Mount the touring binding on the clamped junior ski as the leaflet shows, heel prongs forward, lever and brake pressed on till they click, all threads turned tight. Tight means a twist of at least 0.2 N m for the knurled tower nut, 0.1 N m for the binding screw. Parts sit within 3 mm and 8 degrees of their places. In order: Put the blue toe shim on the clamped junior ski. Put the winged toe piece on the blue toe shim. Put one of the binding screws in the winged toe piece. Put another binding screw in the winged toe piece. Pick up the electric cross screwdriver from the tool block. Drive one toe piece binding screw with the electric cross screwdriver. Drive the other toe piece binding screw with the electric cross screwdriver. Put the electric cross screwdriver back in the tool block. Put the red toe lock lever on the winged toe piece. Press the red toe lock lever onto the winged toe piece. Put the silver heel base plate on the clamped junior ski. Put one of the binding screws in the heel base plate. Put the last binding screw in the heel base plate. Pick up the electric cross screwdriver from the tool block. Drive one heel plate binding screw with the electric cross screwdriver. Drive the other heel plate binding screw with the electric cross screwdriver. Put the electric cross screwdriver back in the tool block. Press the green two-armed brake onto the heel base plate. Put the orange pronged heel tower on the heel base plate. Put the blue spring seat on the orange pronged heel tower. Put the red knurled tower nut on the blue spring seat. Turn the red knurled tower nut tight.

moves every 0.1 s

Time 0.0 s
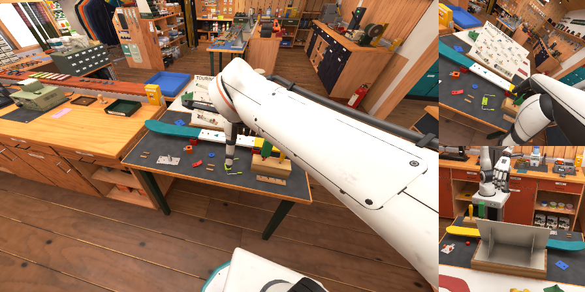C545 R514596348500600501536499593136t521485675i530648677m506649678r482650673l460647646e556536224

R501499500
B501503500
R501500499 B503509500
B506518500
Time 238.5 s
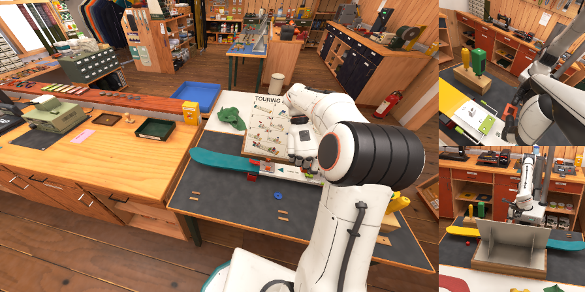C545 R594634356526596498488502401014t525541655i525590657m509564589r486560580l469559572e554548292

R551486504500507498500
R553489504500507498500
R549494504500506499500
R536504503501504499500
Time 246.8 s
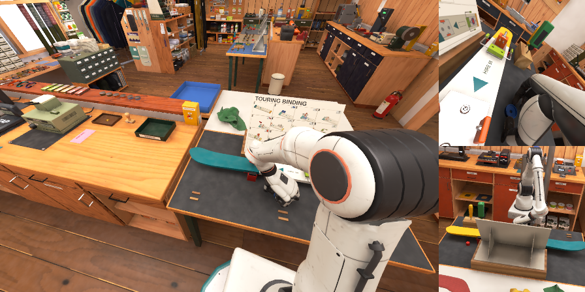C545 R568675342501600501588500453021t524537655i524597657m509562605r486557593l470555584e542540278

hold
Ri501495500
Rt500498499i500499499
Rt500500498i500497498m500500499r499500499l500501499
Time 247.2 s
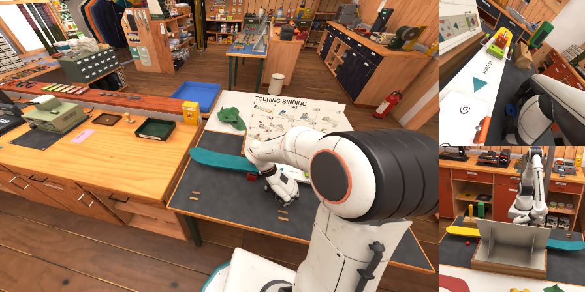C545 R568675342501600501588500453016t524540655i525593657m509562605r486557593l470555584e542540278

Rt500502498i500496498m500500496r499500496l501501497
Rm500500495r500500496l501501496
Rt500503500m500500495r500500496
Rm500500495r500501496l500501497
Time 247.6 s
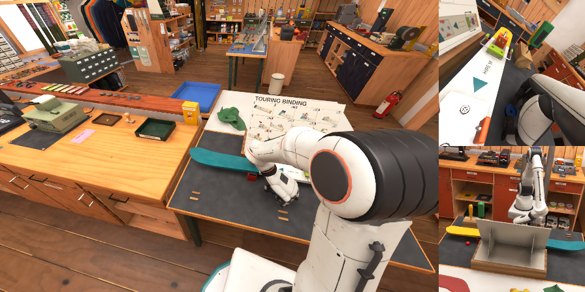C545 R568675342501600501588500453016t524540654i524592656m509562599r486557589l470556580e542540278

Rl500501497
Rt500504499i500497499m500500497r500501497
R500500499500499500500
R500499499500496500500
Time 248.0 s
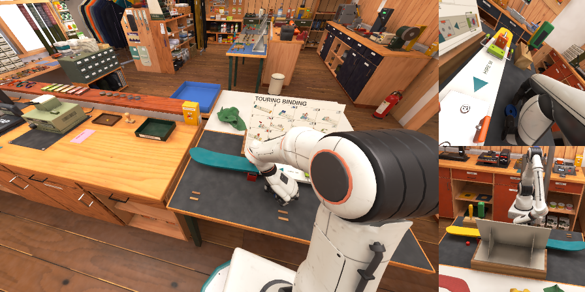C545 R568675342501600500589500454015t524540654i524592656m509562596r486558586l470557578e542540278

R500498499500492500500
R501497499500488500500
R502491500500485500500t501504499i501496499m500501499r500501498l500500499
R504481500500483500500t501505499i501495499m500501497r500501497l500501498
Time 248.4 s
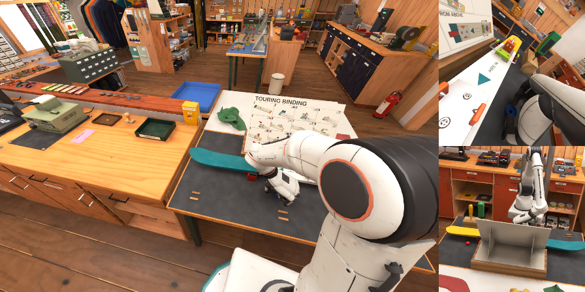C545 R568672342500600500596500472015t524541654i525591656m509563595r486559585l469557577e542538273

R509474501501483500500
R514472502501482500500t501506498i501494498m500501496r499501497l501501497
R518474504500482500500
R520476506500483500500t500507498m500501497r500501497l500501497
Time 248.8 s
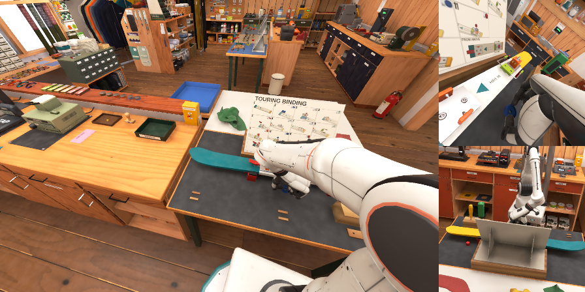C545 R575661344500600500600500500016t525541655i525591657m509564591r486559581l469559574e544534258

R522478507500483500500
R523479507500482499500r500502498
R524480507501482499500
R524481507501483500500
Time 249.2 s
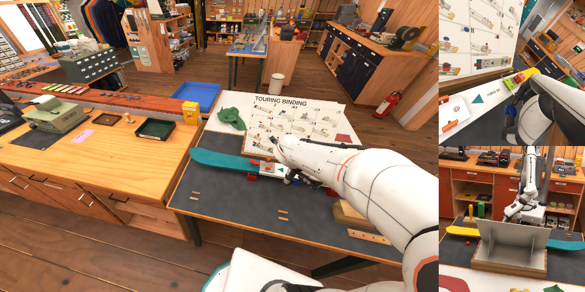C545 R585652347499600500596501527016t524541655i525591657m509564589r486561579l469559572e545533247

R525482508501483500500
R526482509501483499500
R526483509501482499500
R525484508501483500500
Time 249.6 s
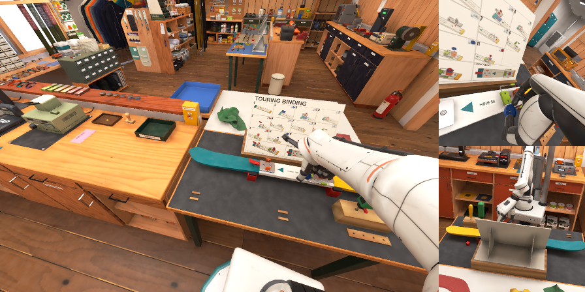C545 R596645351499600499585501552016t524541655i525591657m509564589r486561579l469559572e545533242

R527484509502483500500
R527485509502483499500
R526487508501484499500
R525488507501485500500
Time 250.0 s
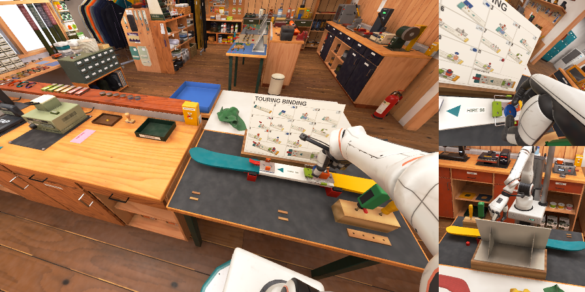C545 R607639355500600499569501573016t524541655i525591657m509564589r486561579l469559572e545533243

R524490507501486500500
R523493506501486500500
R524495506501486500500
R520501505502489500500
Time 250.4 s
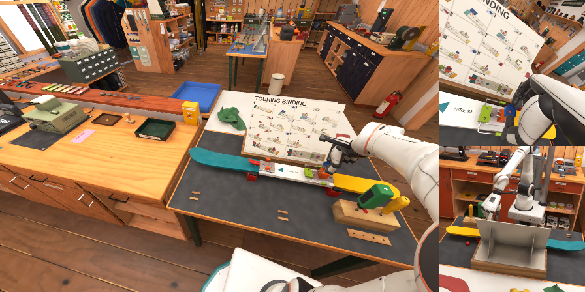C545 R616636357500600499553501584016t524541655i525591657m509564589r486561579l469559572e548533248

R513510503502493500500
R506513500501497500500
R502508499
hold
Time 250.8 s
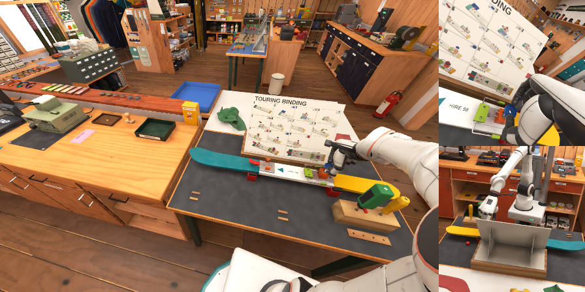C545 R620640358500600500548500588016t524541655i525591657m509564589r486561579l469559572e551534252

Rt501506497i501495498
Rt501504498i500496499
Rt501503498i500497499m500499502r500499502l501499502
R500500500t500503499m500499503r500499503l501499503
